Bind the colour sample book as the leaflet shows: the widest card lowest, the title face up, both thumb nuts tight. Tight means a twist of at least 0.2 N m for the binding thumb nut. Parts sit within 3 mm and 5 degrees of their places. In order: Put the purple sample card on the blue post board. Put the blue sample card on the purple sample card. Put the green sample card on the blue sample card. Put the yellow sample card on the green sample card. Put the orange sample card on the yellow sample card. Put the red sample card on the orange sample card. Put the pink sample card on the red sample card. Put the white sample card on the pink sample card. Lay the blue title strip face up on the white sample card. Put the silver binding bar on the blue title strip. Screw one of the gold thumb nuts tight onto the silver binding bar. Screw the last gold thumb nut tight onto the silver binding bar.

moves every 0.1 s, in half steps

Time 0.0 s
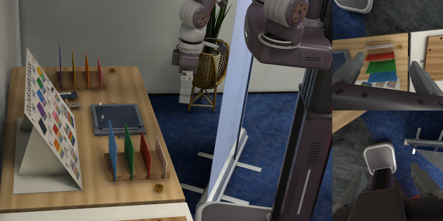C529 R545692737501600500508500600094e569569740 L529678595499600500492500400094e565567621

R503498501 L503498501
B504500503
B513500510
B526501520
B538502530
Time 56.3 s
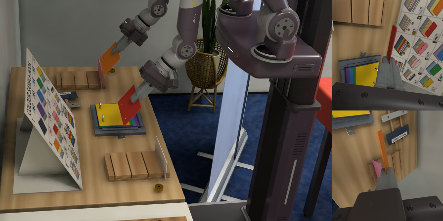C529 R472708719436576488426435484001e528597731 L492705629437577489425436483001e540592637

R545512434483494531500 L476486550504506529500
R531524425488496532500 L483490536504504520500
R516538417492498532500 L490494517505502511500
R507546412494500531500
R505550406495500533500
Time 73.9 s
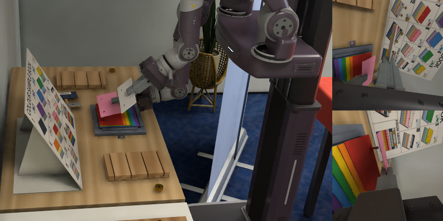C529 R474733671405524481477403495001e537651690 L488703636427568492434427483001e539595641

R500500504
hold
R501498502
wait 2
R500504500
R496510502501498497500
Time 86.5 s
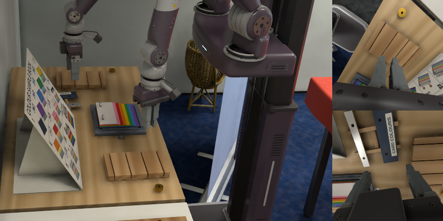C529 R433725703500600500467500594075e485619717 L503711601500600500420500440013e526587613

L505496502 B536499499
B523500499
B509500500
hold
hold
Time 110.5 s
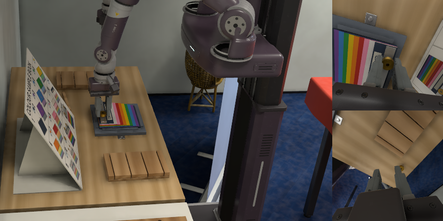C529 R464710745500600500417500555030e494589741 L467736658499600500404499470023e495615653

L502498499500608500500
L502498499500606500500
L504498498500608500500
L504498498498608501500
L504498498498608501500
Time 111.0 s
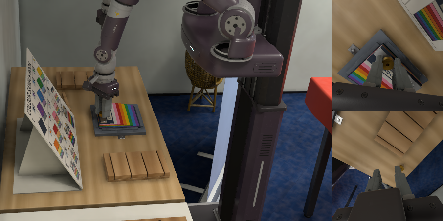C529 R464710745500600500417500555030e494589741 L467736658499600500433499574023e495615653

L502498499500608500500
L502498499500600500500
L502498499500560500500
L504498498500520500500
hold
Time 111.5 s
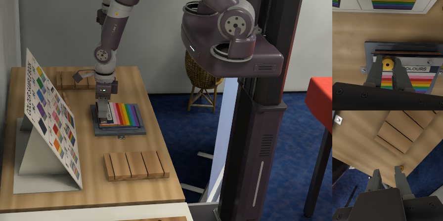C529 R464710745500600500417500555030e494589741 L467736658499600500495500600023e495615653

hold
R505512515500502500517 L502498499500498500514
R507528532500504500525 L502498499500486500512
R509546551500506500500 L502498499500448500500
R511558565501508502500 L502500499500410500500
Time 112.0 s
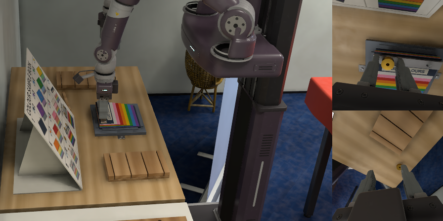C529 R465716751500600499418501558055e492594746 L467736657499600500478500597035e495615653

R512564571503508501500 L502500499500394500500
R511562569503508501500 L502498499500392500500
R510550557 L502498499500390500500
R510534542502504499500 L502498499500390500500
R507516521 L504498498500392500500
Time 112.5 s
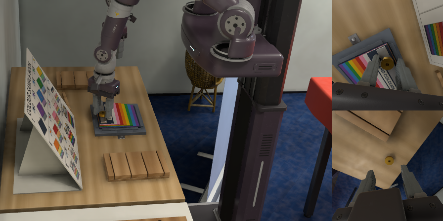C529 R467732768500600499422501563055e488608759 L467736658499600500405499530035e495616653

R504504505 L504498498500392500500
R502498499501500502500 L501498497500392500500
L501498497500392500500
L502500499500392500500
L502500499501392502500
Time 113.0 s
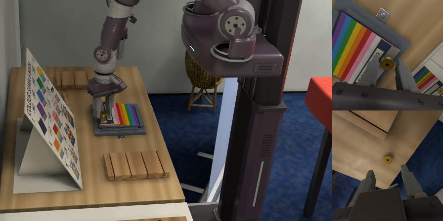C529 R467732769500600500422500563055e488608760 L467736658499600500425499433035e495616653

L502498499501390502500
L504498498500392500500
L504498498500392500500
L502498499502392499500
L502498499503392501500
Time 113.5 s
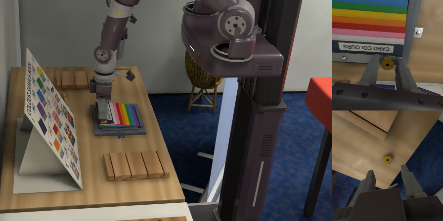C529 R467732769500600500422500563055e488608760 L467736658499600500520500402035e495616653

L502498499501390502500
L502498499500390500500
L502498499500392500500
L502498499500392500500
L502498499501392502500
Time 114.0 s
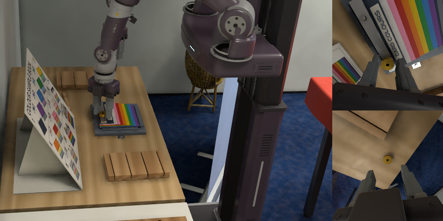C529 R467732769500600500422500563055e488608760 L467736658500600500595500468035e495616653

L501498497501390502500
R504498498 L502498499500392500500
L502498499500392500500
L502500499501400502478
L502500499501434502500
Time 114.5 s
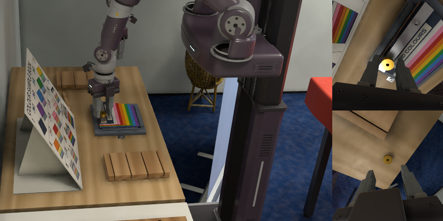C529 R468732769500600500422500563055e488608760 L467736658499600500576501565024e496616653

L504498498500480500500
L504498498500538500500
L504498498500588500500
L502498499500606500500
L502498499500608500500
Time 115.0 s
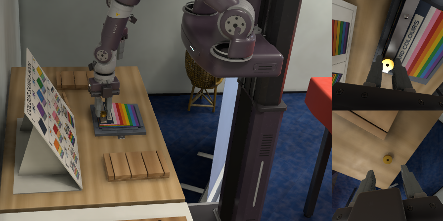C529 R468732769500600500422500563055e488608760 L467737658499600500596501526023e496616653

L501498497500608500500
L501498497500608500500
L502498499498610501500
L502498499498610501500
L504498498500610500500
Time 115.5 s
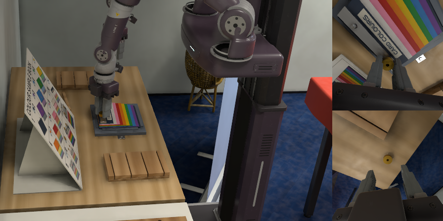C529 R468732769500600500422500563055e488608760 L467737658499600500571501429023e496616653

L504498498500608500500
L504498498500608500500
L502498499500608500500
L502498499498608501500
L502498499498608501500
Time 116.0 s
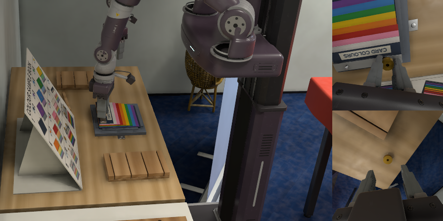C529 R468732769500600500422500563055e488608760 L467737658499600500475500403023e496616653

L502498499500610500500
L502498499500610500500
L502498499498608501500
L502498499498608501500
L502498499500608500500
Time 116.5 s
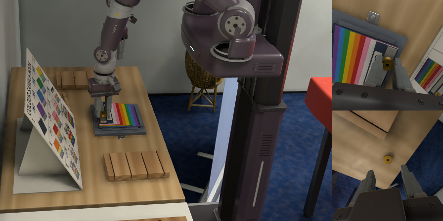C529 R468732769500600500422500563055e488608760 L467737658499600500404499473023e496616653

L503498501500608500500
L504498500500608500500
L504498500500610500500
L504498500500610500500
L504498500500608500500
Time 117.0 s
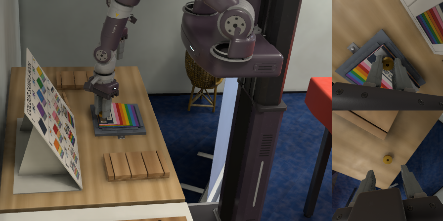C529 R468732769500600500422500563055e488608760 L466737658499600500428500570023e496616653

L504498500500610500500
L504498500500602500500
L504498498500562500500
hold
hold
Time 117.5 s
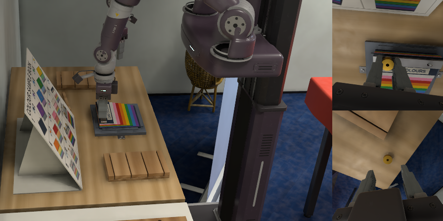C529 R468732769500600500422500563055e488608760 L467737658499600500490500599023e496616653

L504498498500500500500
hold
hold
R501516497500500500495e502502499 L502498499500496500515e490496502
R498534496500502500488e489536500 L502498499500486500512
R497548497e480546504 L502498499500448500500
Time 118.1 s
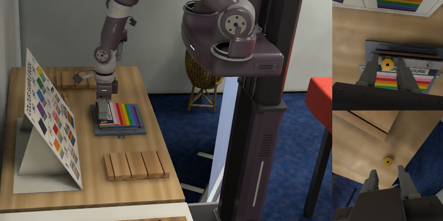C529 R467736768500600500423500563043e487612760 L467737658499600500485500599038e495616653

R498556496501502502497e482552504 L502498499500410500500e498502501
R499550498 L502498499500394500500
R501538497 L504500498500394500500
R501526497 L502498499500392500500
R502514499500500500460 L502498499500390500500
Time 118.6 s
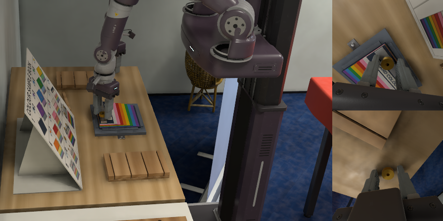C529 R467749768500600500423500564040e483624761 L467737658499600500411499545035e495616653

R502504499 L502498499500392500500
L504498498500392500500
R502500499 L504498498500392500500
L501500497500390500500
L499500498500390500500
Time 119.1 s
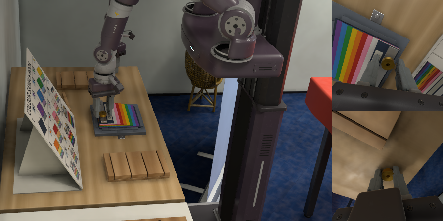C529 R467750768500600500423500564024e483624761 L467737658499600500416499446035e495616653

L502498499500390500500
L504498498500392500500
L502498499500392500500
L502498499501392502500
L502498499501392502500
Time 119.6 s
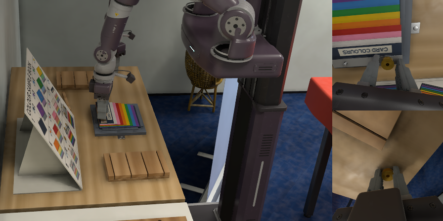C529 R467750768500600500423500564024e483624761 L467737657499600500506500400035e495616653

L502498499500392500500
L502498499500390500500
L502498499500392500500
L502498499501392502500
L502500499501392502500
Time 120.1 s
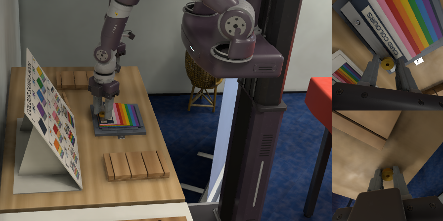C529 R467750768500600500423500564024e483624761 L467737657499600500589501454035e495616653

L502500499500392500500
L502498499500392500500
L502498499501392502500
L502498499501390502500
L502498499500398500478
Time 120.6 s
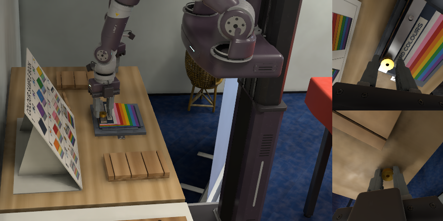C529 R467750768500600500423500564024e483624761 L467737658499600500589501545035e495616653

L502498499500434500500
L502500499500480500500
L502500499500538500500
L502500499500586500500
L502500499500608500500
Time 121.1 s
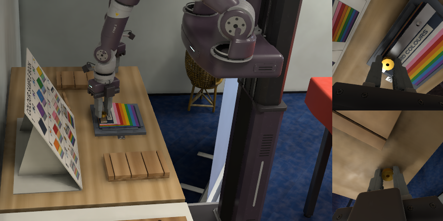C529 R467750768500600500423500564024e483624761 L467737658499600500586501551024e495616653

L502500499500610500500
L502500499500608500500
L502500499500608500500
L502500499500610500500
L502500499500608500500
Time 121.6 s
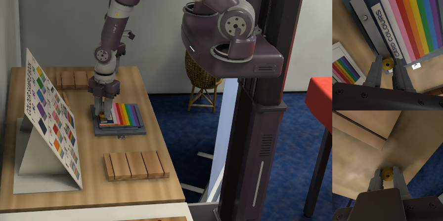C529 R467750768500600500423500564024e483624761 L467737658499600500587501451024e495616653

L502500499500608500500
L502500499500610500500
L502500499500610500500
L502500499500608500500
L502500499500608500500
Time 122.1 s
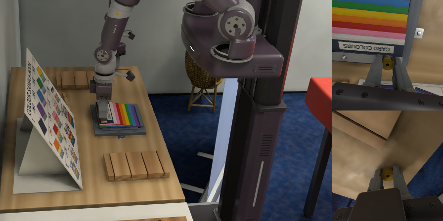C529 R467750768500600500423500564024e483624761 L467737658499600501501501400024e495616652

L502500499498608501500
L502500499498608501500
L502500499500610500500
L502500499500610500500
L502500499498608501500
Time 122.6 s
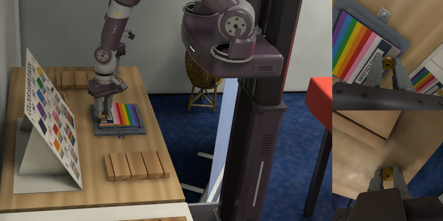C529 R467750768500600500423500564024e483624761 L467737658499600501414499449024e495616652

L502500499498608501500
L502500499500610500500
L502500499500610500500
L502500499500610500500
L502500499500608500500
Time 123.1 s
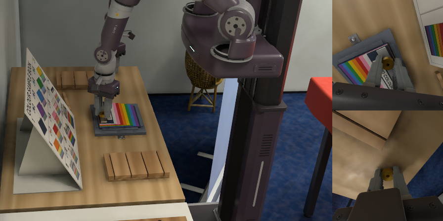C529 R467750768500600500423500564024e483624761 L467737658499600500413499549024e495616653

L502500499500608500500
L502500499500610500500
L502500499500602500500
L502500499500562500500
L502500499500520500500
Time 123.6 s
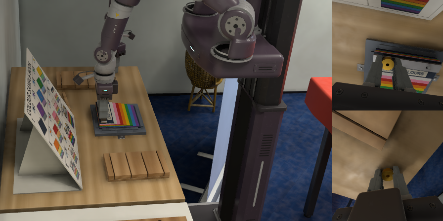C529 R467750768500600500423500564024e483624761 L467737658499600500483499598024e495616653

hold
hold
R502484499 L502500499500496500514
R504466498501500502500 L502500499500486500511
R502444495501498502500 L502500499500448500500
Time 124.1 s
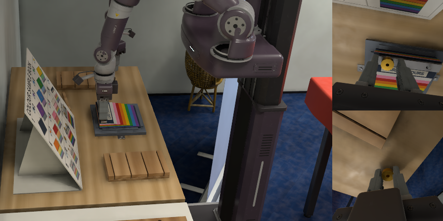C529 R467746768499600500423499564024e484621761 L467737658499600500480499598035e495616653

R502434490500492500500 L503498497500410500500
R499446483501482497500 L503498497500396500500
R496462476501474497500e502482486 L502498499500390500500e493498503
R494478472500468500500 L502498499500390500500
R494486467500464500500 L502498499498390501500
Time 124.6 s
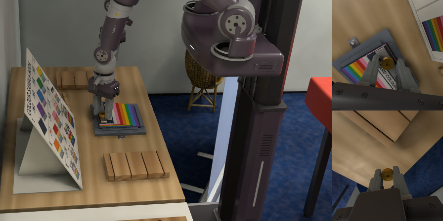C529 R465734764500600501412499548024e486610756 L467737658499600500408499539035e494616653

R496492467500464500500 L502500499498392501500
R494490467500464500500 L502498499501392502500
R494490467500462500500 L502498499501390502500
R494490467500462500500 L501498497500392500500
R494492467500464500500 L502498499500392500500
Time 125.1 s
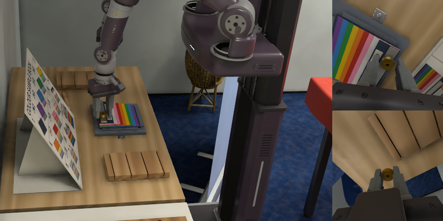C529 R463732755500600501401500514024e485608749 L466737658499600500420499440035e495616653

R495492469500464500500 L504498498500392500500
R493492470498464501500 L504498498503392501500
R493492468498464501500 L502498499503392501500
R495492469500464500500 L502498499500392500500
R495490469500462500500 L502498499500390500500
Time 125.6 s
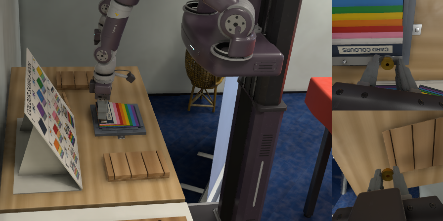C529 R461731747500600501402500479024e484607743 L467737658499600500512500401035e495616653

R496490471500464500500 L502500499500392500500
R494492472500464500500 L502498499500392500500
R494492472500462500500 L502498499501392502500
R497492473500462500500 L502498499501390502500
R497492473500464500500 L502498499500390500500
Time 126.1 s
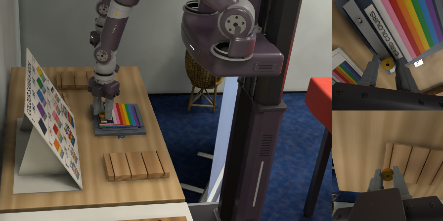C529 R459729739500600501416500446024e484606737 L467737658499600500591501460035e495616653

R495492474500464500500 L502498499500392500500
R495492474500464500500 L502498499501392502500
R496492476500464500500 L502498499501392502500
R497492477500464500500 L504500498500392500500
R497494477500464500500 L502500499500398500478
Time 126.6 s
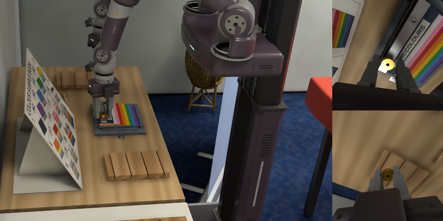C529 R458727733500600501440501420024e484605732 L467737658499600500581501559035e495616653

R496494476498462501500 L502498499500434500500
R497492477498464501500 L502498499500480500500
R497492477500464500500 L502498499500538500500
R497494479500466500500 L502498499500588500500
R497496484500472500500 L502498499500608500500
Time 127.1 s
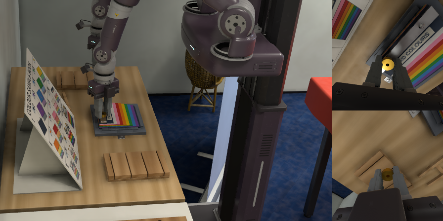C529 R456726727500600500471500404024e484604729 L467737658499600500583500556025e495616653

R499496487500480500500 L502498499500610500500
R501496493500490500500 L502498499500610500500
L502498499500608500500
L502498499500608500500
L502498499500610500500
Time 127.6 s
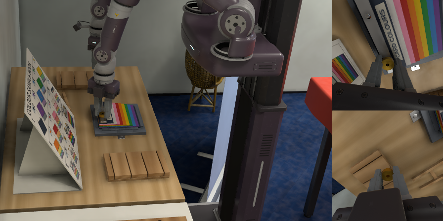C529 R455726725500600500480500402024e484604727 L467737658499600500590501457025e495616653

L502498499500610500500
L502498499500610500500
L502498499500610500500
L502498499500610500500
L502498499500608500500
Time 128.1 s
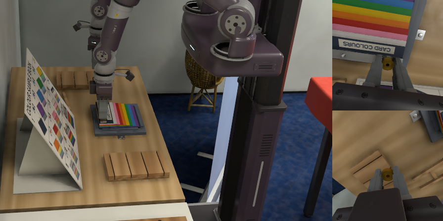C529 R456726725500600500480500402024e484604727 L467737658499600500507500400025e495616653

L502498499500608500500
L502498499500610500500
L504498498500608500500
L504498498500610500500
L502498499498608501500
